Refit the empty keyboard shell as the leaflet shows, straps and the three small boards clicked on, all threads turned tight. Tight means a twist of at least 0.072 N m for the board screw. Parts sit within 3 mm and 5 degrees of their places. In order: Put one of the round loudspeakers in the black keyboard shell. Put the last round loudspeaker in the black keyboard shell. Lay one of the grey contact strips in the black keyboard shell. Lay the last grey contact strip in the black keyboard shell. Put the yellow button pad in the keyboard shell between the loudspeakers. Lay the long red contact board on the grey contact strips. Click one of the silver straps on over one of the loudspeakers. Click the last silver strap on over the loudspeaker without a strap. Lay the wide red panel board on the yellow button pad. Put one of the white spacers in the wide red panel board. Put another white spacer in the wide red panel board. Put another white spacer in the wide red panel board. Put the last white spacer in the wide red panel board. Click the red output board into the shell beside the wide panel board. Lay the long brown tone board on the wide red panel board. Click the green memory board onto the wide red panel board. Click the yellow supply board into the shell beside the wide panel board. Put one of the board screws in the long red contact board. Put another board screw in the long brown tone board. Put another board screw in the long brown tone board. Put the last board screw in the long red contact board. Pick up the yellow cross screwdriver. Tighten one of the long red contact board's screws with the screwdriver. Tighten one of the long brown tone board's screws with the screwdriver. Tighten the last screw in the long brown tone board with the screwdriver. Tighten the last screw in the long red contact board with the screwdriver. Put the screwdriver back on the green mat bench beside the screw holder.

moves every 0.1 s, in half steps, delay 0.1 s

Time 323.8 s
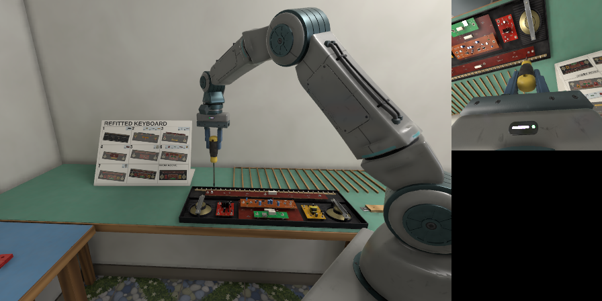C518 R489563445500600502401500513031e535479372

R496506501
R498500501500498500500
hold
hold
R499508496
R498518494
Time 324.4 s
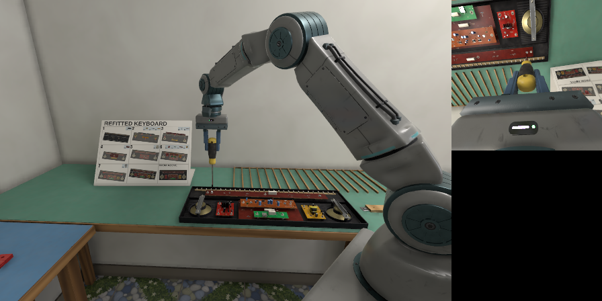C518 R489564445500600502400499507031e535480372

R498524494
R499520498499506498500
R500512500500546500500
R502504499498590501500
R502504499498616501500
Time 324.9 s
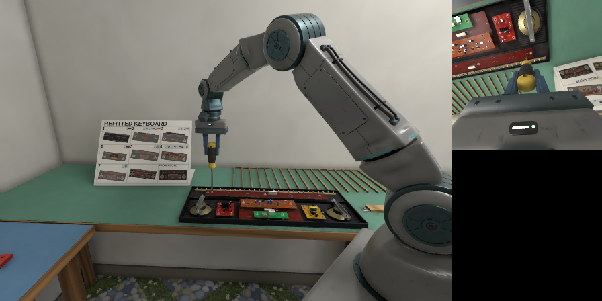C518 R489567445500600502407499536031e533481372

R501504497499620498500e469514480
R501504497499620498500
R501504497499622498500
R501504497498622501500e470516484
R501504497498622501500
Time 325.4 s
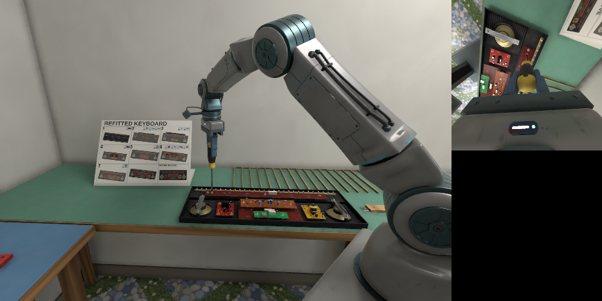C518 R489567444501600500483500599031e526484368

R499504496499622498500
R497504497499622498500
R499504496497622499500e471520486
R499506496498622501500
R499506496498622501500
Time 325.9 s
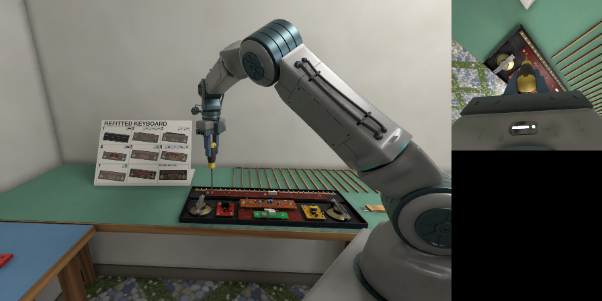C518 R489567444501600499577500564031e520488364

R497506497497622499500e473526488
R497506499497622499500
R497506499497622499500
R499506498498622501500e473524488
R499506498496622501500
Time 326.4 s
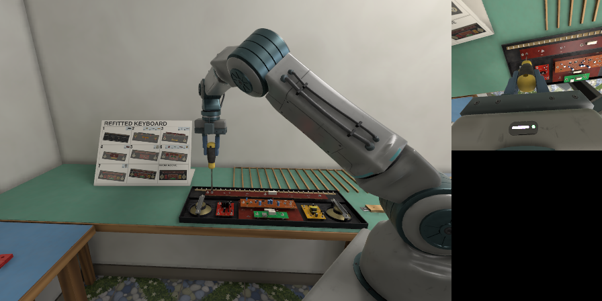C518 R488567444499600499594500466031e514493361

R497506499497622499500
R497506497497622499500e474530491
R497506499496622499500
R497506499496622501500
R497506499496620501500e477530493
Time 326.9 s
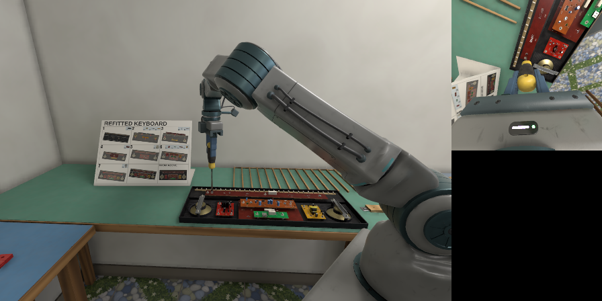C518 R488567445499600501517501402031e509499358

R499506496496620501500
R499506498496622501500
R499506498496622499500e482532495
R499506498496622501500
R499504496496614499500
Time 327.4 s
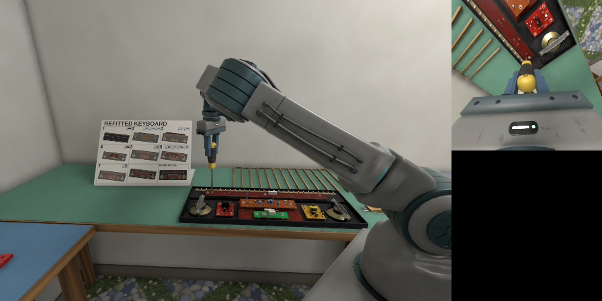C518 R488567445499600503424501435031e504506356

R499496496496576501500
R499486496496524501500
R497486497496458501500e508490504
R499490498498408501500e513482507
R500498500500380500500e514476506
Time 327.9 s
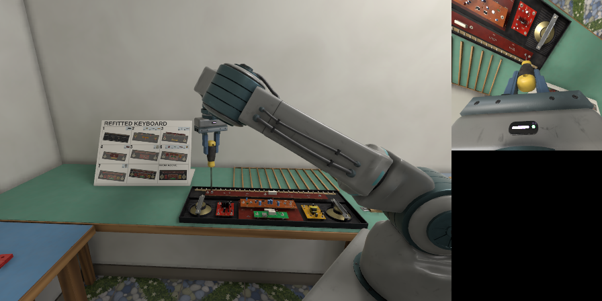C518 R488565444499600501422500437031e504506356

R500498500503374501500
R499498498501374502500
R499500498501374502500e521474508
R501498497500374500500
R501500497502374499500
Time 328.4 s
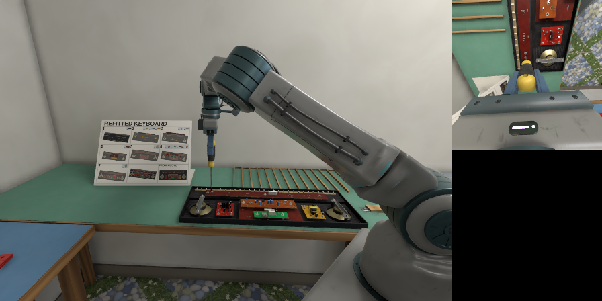C518 R488566444498600499520500402031e509498358

R502498499503374501500e522474510
R502498499501374502500
R502498499500374500500
R502498499500374500500e521478512
R502500499502374499500
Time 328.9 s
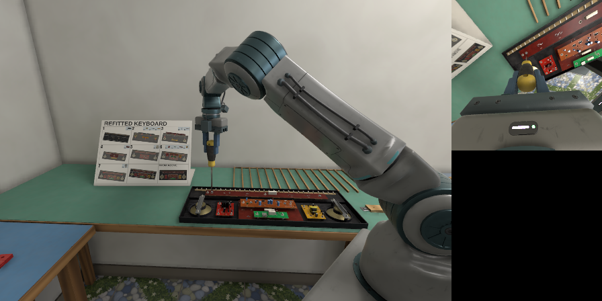C518 R488565444500600498596500473031e515492361

R503500501502374499500
R503498501500374500500
R505496503500374500500e525482513
R503498501500374500500
R502500499502374499500
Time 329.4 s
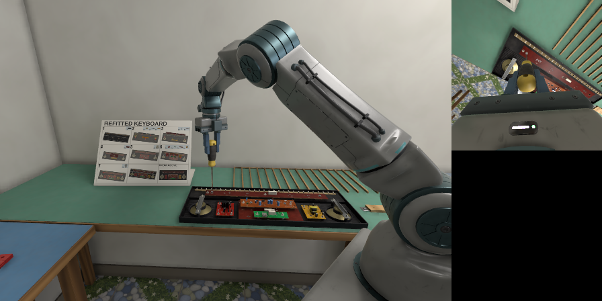C518 R489565444502600499568500573031e521487364

R501498502502374499500e524484511
R501498502500374500500
R501500502500374500500
R501498504500382500500
R501498502500424500500e513492507
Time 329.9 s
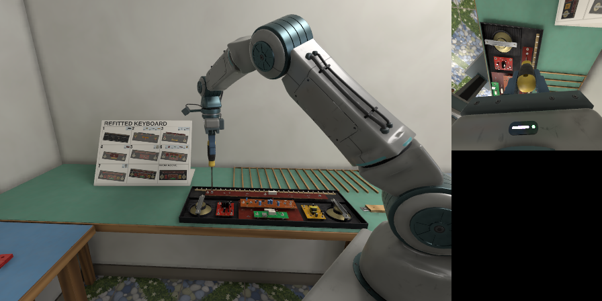C518 R489565444502600501468500595031e528483368

R500498500500468500500
R499502498
hold
hold
R501510502
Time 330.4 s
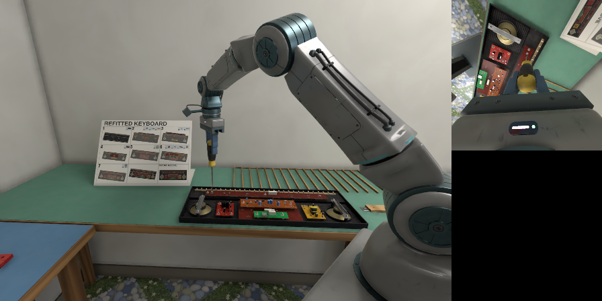C518 R489565444502600501454500589031e528483368

R501520502501508502500
R500518500501548502500
R499508498500592500500
R499506496500620500500e470518484
R497506499498626501500
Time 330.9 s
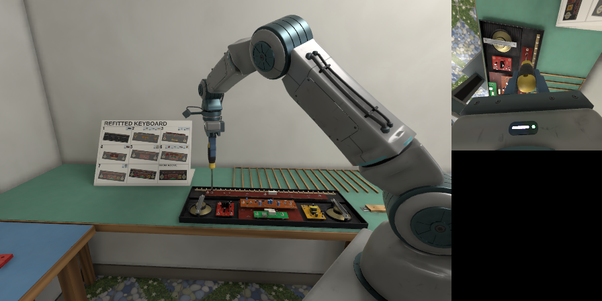C518 R489568444501600500505500600031e525485367

R499506498498628501500
R497506497498626501500e468522485
R497506497499626498500
R495506497499626498500
R497506499498628501500
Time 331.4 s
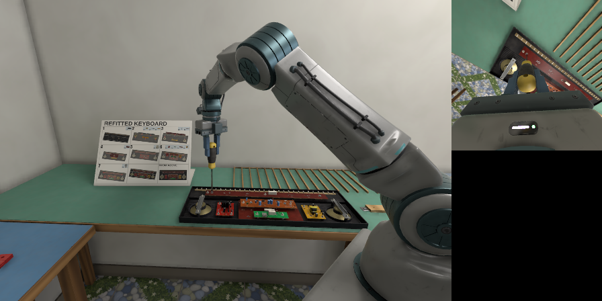C518 R488568444501600499591500542031e518490363

R497506499498628501500e473524488
R497506499498628501500
R495506497497626499500
R497508499498626501500e473528488
R497508499498628501500e471530486
